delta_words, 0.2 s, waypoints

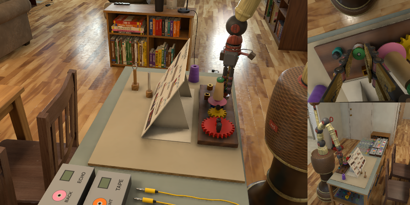R 327 646 1152, 0 100 0, -38 0 -92, 27. Base. Camera 751, 0 53 85, 100 0 0

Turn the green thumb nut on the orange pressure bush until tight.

R right 1 near 1 cw 31 close 5 B501500500
